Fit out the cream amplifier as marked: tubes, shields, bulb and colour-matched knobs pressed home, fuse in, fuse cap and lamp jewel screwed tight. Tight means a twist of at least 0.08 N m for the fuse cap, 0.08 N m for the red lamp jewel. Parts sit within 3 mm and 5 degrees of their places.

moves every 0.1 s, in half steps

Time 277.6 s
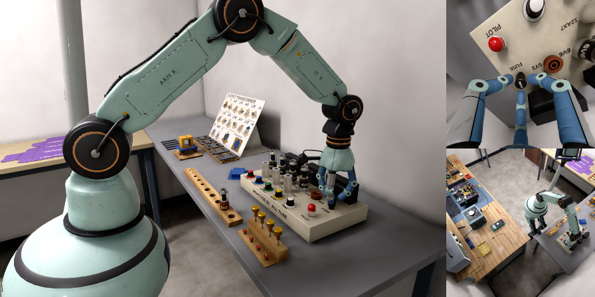C519 R573597419500600500555500583029t500477647i519511646m481512646e506481401

hold
R500498500
hold
hold
R500488500500506500500t500501499i499499500m501499500
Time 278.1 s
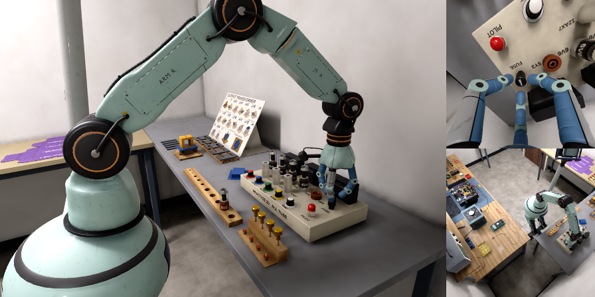C519 R573596419500600500555500583029t500477647i519511646m481512646e505480400

R500476500500516500500
R500474500500536498500t500501500
R500482500500556500500
R500488500500568500500
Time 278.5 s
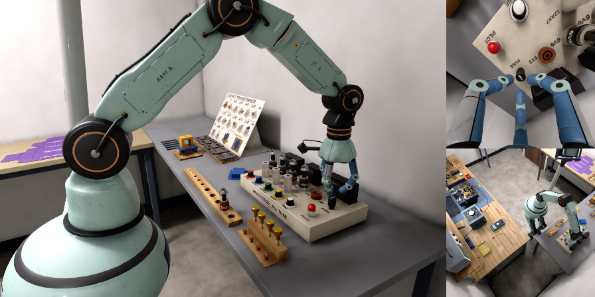C519 R572592419500600500575500566027t500478647i519511646m481511646e504478400

R500494500500572500500
R500496500500574500500
R500498500500574500500
R500500500500574500500
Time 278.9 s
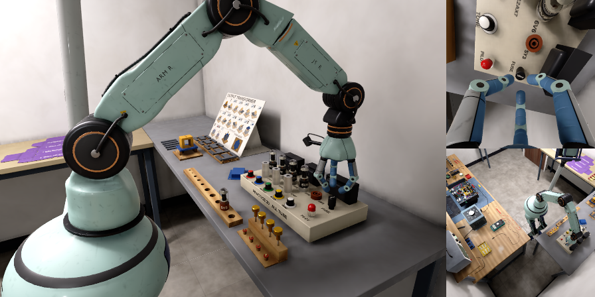C519 R573590419500600500598500517027t500479647i518510646m481511646e503478400

R500500500500572500500
R500500500500574500500
R500502500500574498500
R500502500500574498500
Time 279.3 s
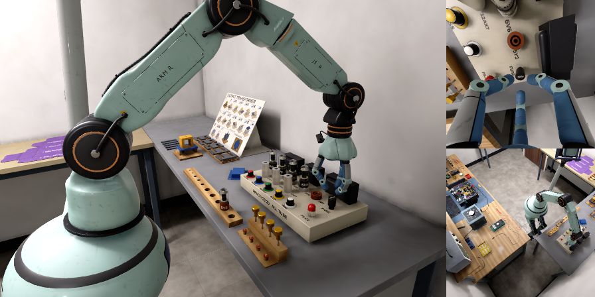C519 R573591419500600500593500463027t500479647i518510646m481511646e503478400

R500502500500574500500
R500504500500568500500
R500508500500556500500
R500514500500536500500
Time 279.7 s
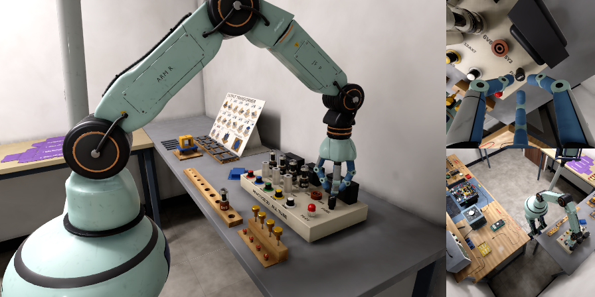C519 R573592419500600500564500423027t500479647i518510646m481511646e504478400

R500518500500518500500
R500514500
hold
hold
